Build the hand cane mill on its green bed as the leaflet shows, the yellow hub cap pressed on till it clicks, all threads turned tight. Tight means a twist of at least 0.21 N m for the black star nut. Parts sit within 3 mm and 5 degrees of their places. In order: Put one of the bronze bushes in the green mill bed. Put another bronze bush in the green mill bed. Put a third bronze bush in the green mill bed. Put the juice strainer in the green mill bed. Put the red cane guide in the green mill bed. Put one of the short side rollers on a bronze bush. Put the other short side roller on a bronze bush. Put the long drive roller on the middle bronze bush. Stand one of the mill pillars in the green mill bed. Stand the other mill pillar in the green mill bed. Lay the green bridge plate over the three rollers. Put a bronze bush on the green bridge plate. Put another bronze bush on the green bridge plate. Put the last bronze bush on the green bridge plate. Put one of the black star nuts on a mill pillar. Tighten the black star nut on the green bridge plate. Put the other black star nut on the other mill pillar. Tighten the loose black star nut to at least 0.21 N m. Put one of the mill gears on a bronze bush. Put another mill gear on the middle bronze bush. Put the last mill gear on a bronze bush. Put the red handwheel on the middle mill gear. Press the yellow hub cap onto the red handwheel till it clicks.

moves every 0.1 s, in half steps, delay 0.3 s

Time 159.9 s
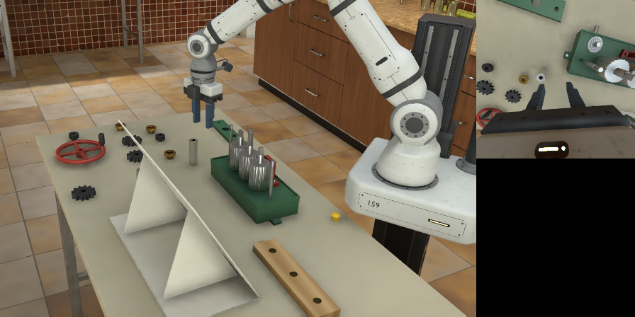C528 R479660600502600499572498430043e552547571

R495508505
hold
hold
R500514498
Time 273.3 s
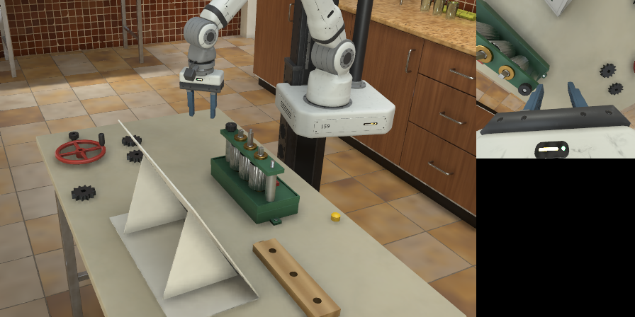C528 R478649591502600507401501515048e540540638

R400546497508444503500
R400544497507444505500
R400544497505444506500
R401542495505444506500
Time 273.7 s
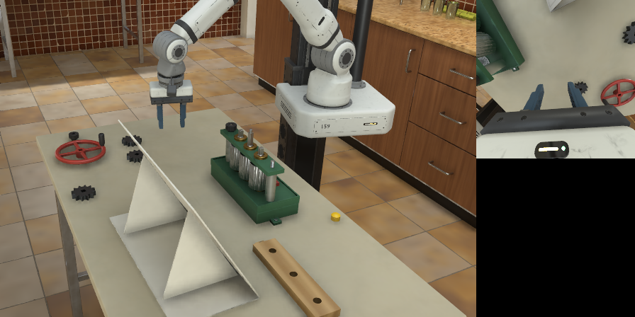C528 R457658591498599513404502473048e525552632

R407540496505448506500
R427532497504460504500
R451522496501474504500
R476510497500486503500
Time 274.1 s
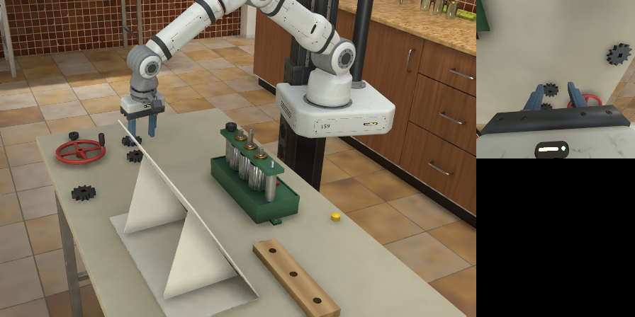C528 R436667590491598514422502437048e513566627

hold
hold
hold
hold
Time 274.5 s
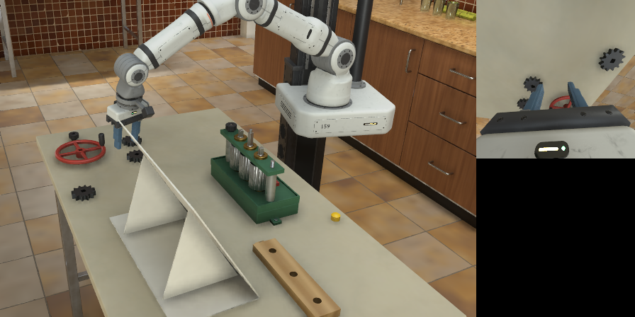C528 R427672590487598514434502425048e507575626

B501500499
B505500492
B512500479
R499500499 B521499461
R499500501 B530499443
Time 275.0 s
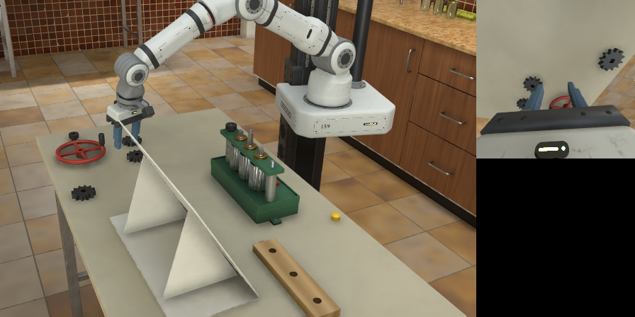C528 R427671590486598514434501425048e507575626

R497500503 B537498427
B543497413
R499502501 B547496402
R499500502 B548494394
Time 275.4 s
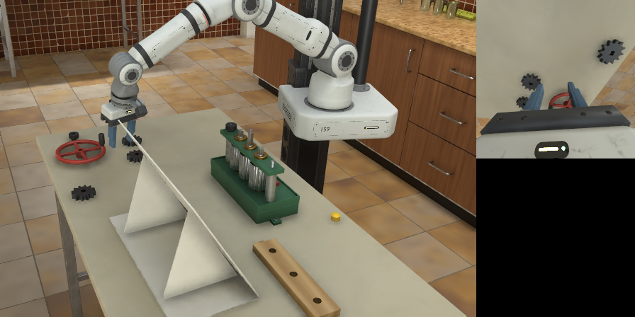C528 R422671592487598514430501429048e504575623

B547494394
B543492399
B541489413
B533489431
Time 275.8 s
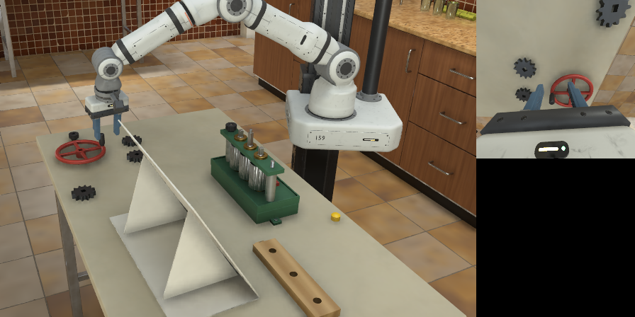C528 R409672604490598517418501443048e496575620

R502500496 B521492452
B511488480
R498502493
R500504494
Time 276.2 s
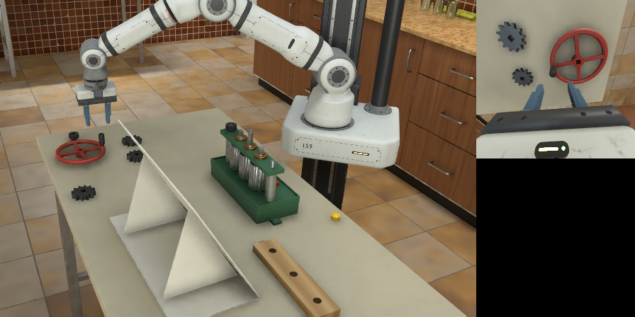C528 R399672628495598519407502464048e488575624

hold
hold
hold
hold
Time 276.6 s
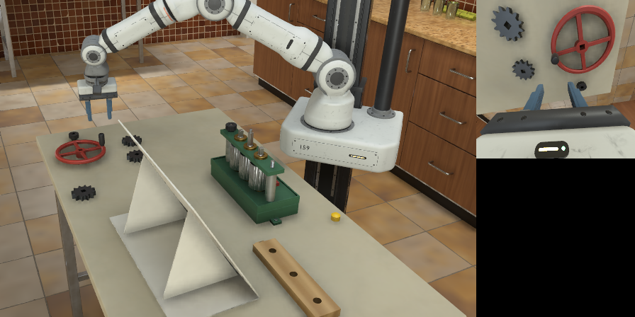C528 R399672633495598519405501468048e487575624

hold
R486506506502492501500 B500500500
R469514513506482502500
R444526526509470505500
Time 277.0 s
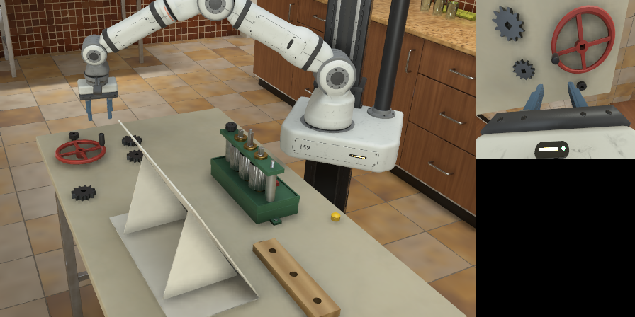C528 R399671633495598519405501468048e487575624

R425532533511460506500
R413536536512454508500
R414536534512454510500
R433528527510464509500
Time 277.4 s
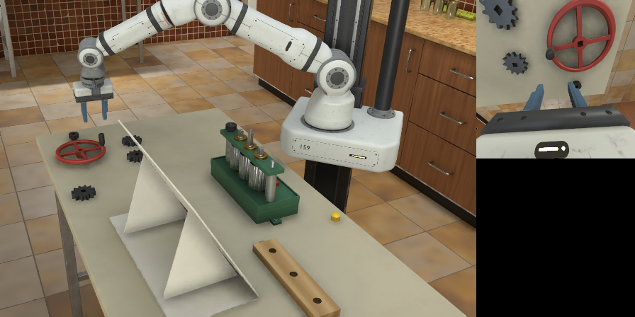C528 R392674636491597521410501456048e484581625

R454518519506476506500
R477508507503486503500
R493502502
R500498500499500502500
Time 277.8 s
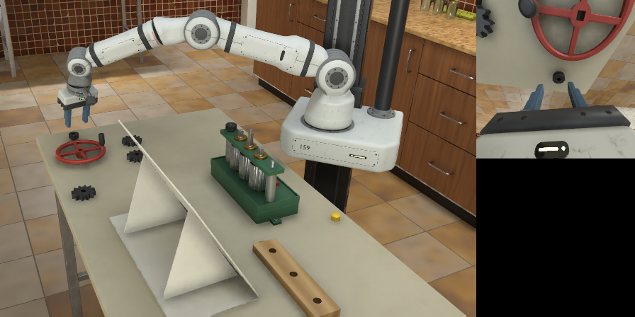C528 R376682643479595524427501431048e477598628

R500498500
R500502500
R500514500
R500526500
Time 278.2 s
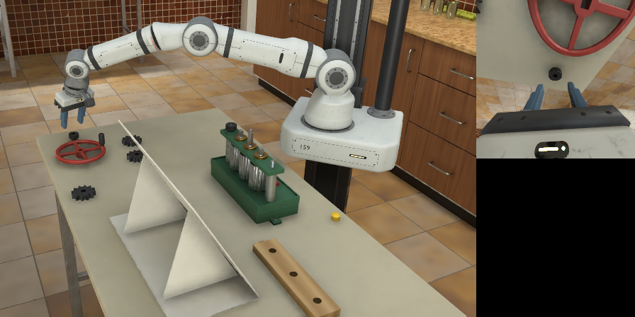C528 R373683644476594523431501427048e476602628

R500538500
R500544500
R500540500
R498526499
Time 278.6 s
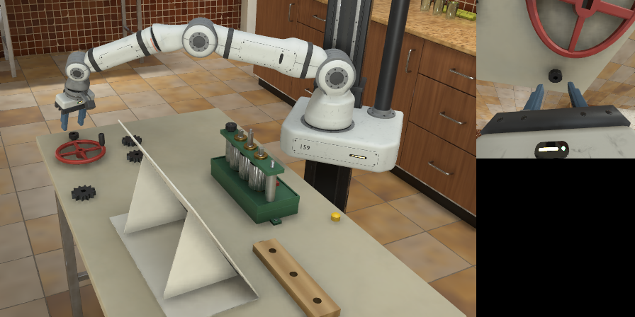C528 R373685644476594523431501427048e476603628

R500512500
R500504500
hold
hold
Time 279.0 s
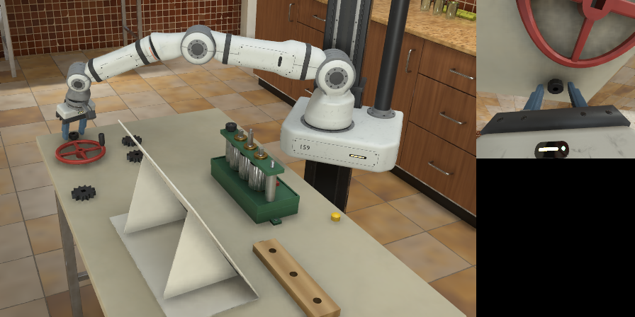C528 R373693644476594523431501427048e475608628

R500498500500500500460
R500498500500500500460
R500500500500500500460
R500500500500500500460
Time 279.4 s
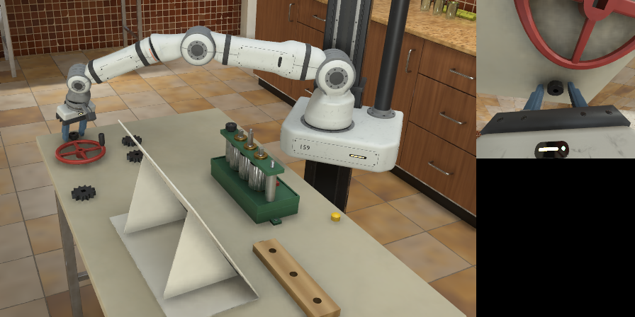C528 R373694644476594523431501427048e475609628

R500500500500500500463
hold
hold
hold
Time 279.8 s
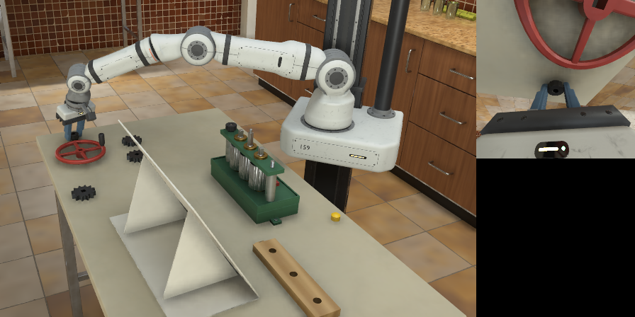C528 R373694644476594523431501427031e475609628

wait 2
R503480499
R508460496
R524442484
R543436471500498500500
R561430458
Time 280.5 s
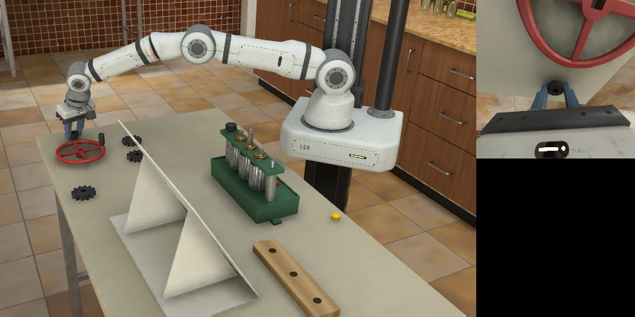C528 R373691644476594523431501427031e475608628

R574434452500498500500
R582444446
R585454443501498498500
R590464440499496497500
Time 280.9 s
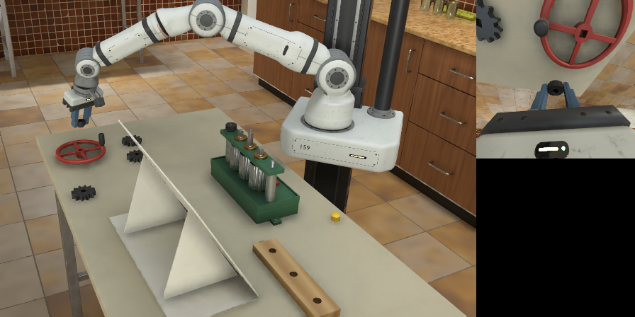C528 R383678637475594523432500427031e481587626

R593474439499496497500
R593478439
R591478438501498498500
R591478438
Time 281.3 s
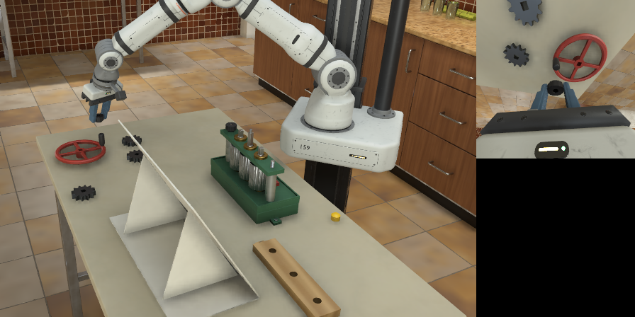C528 R401669625475594523434500425031e493565620

R593480437501496498500
R593480437
R591478438
R591478438498498499500
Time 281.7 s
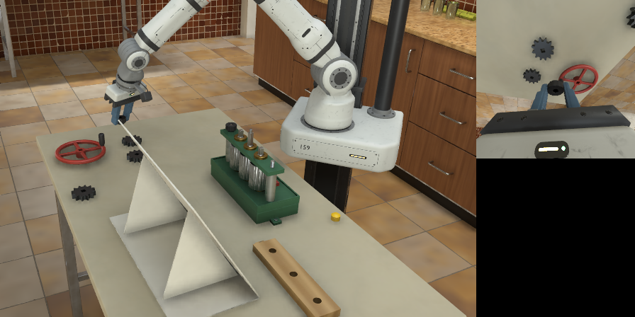C528 R421664612474594523435501424031e506552614

R591480438498496499500
R593480437
R591478436501498498500
R591478438501496498500
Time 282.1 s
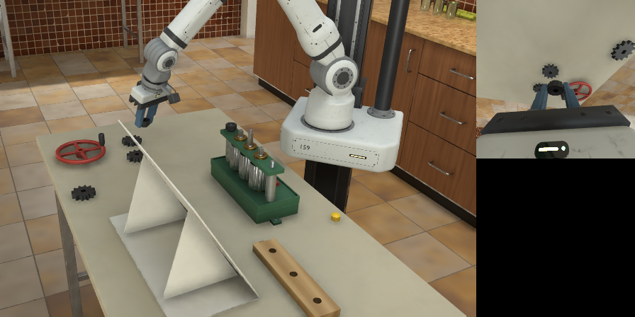C528 R441659599474594522437500422031e519542609

R591478438
R591480438
R591480436500498500500
R591478436501496498500
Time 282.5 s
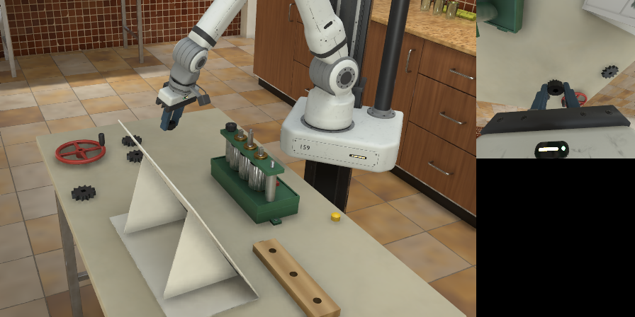C528 R460655586473594522439501421031e533535605

R591478436499496497500
R591478436
R591480436500498500500
R592480435500496500500
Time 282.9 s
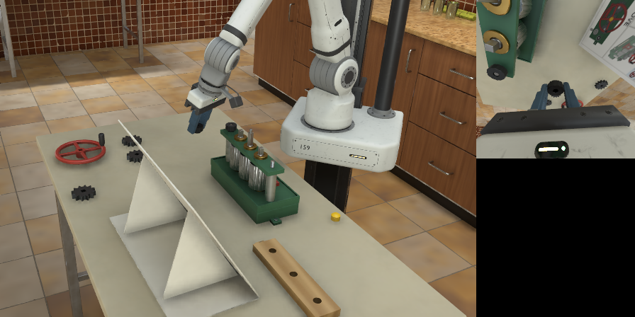C528 R480650573473594521441501419031e546531604

R592480435
R593482437499498497500
R593488437499498497500
R589502436501496498500
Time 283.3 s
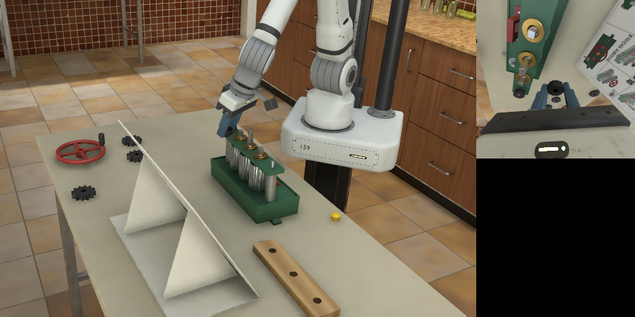C528 R502645558471594521443501418031e558528603

R582516440
R563526453
R541526471
R519516485
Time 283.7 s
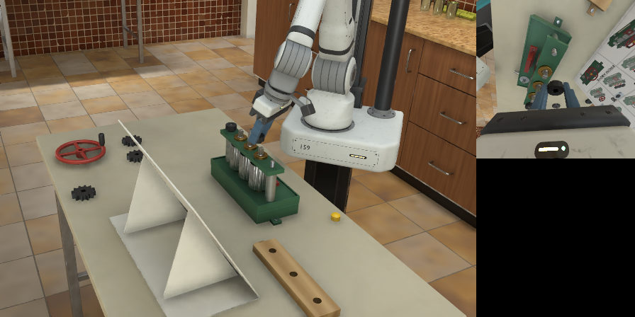C528 R518645547471594520445501417031e562528601

R506506494498498499500
hold
hold
R498508499
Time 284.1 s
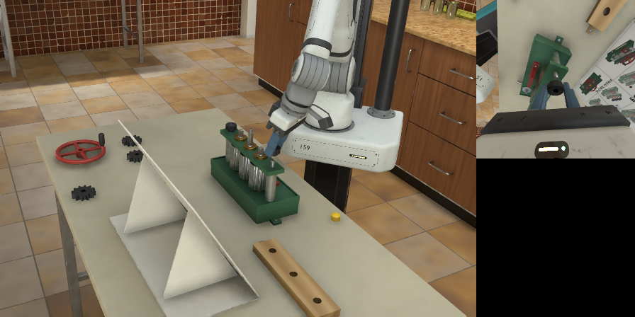C528 R526649541472594520445501417031e564530594

R496516499
R496518499
R498516499
R500512500
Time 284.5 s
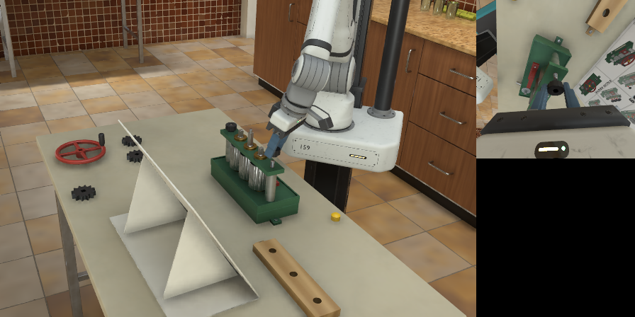C528 R526650541472594520445501416031e564530594

R500508500
R500504500
hold
hold
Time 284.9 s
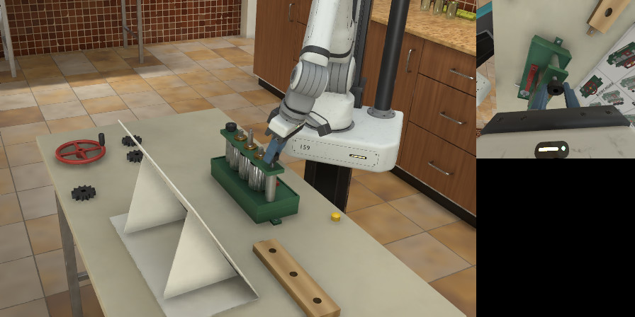C528 R525653541472594520445501416031e563531591

hold
R500504500
R500510500
R500512500
R500510500
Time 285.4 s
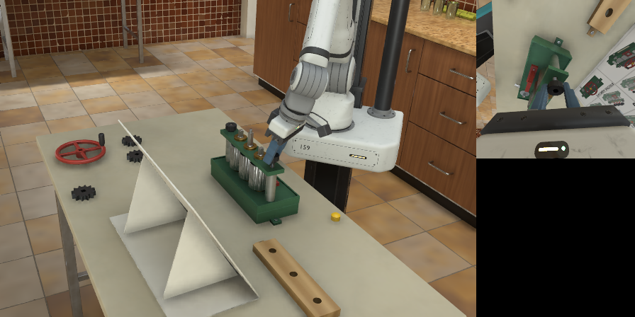C528 R525654541472594520445501416031e562531591

hold
hold
R498502499500500500518
hold
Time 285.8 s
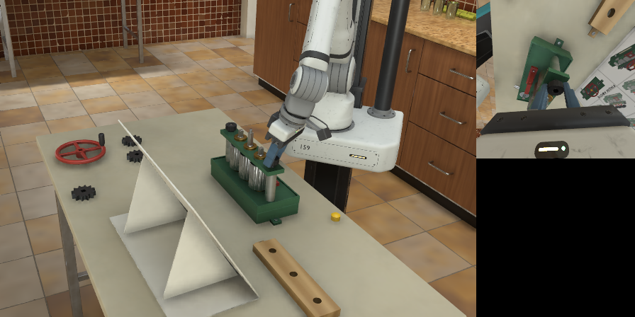C528 R525656541471594520445501416031e562532590

hold
hold
hold
hold
hold
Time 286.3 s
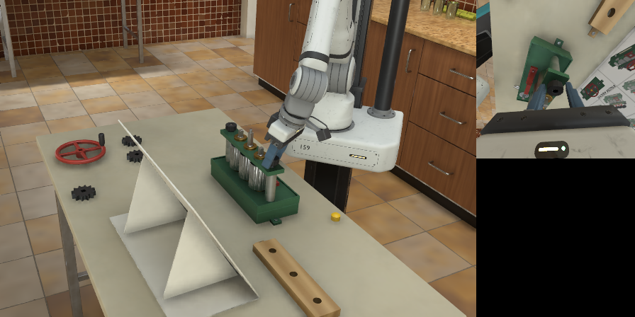C528 R525656541472594520445501416045e562532589

hold
R502484501499500497500
R503470499497500495500
R501466498495500490500
R501474498490500486500
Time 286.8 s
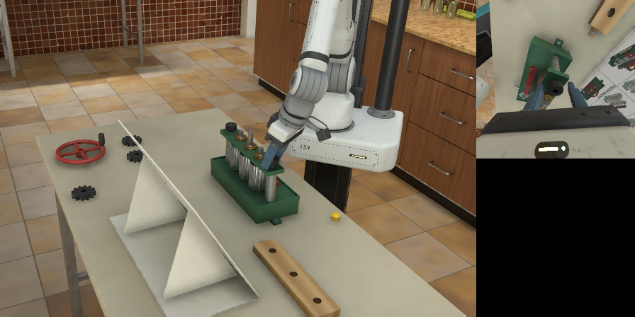C528 R525656541472594520445501416049e562532589

R500486500490500486500
R502494501493500489500
R503500499496500492500
R501502498495500490500
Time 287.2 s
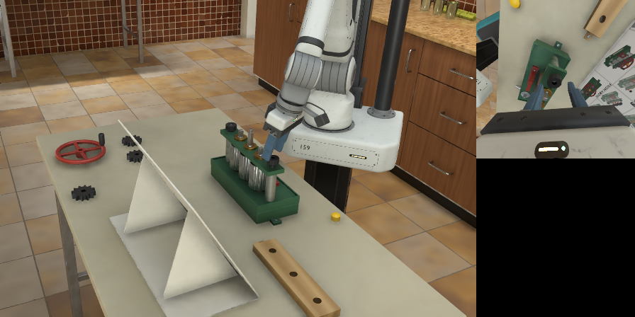C528 R525650541479597514445501416049e562530595

R502502501490500484500
R502502501487500481500
R503502499487500481500
R501500496489500482500
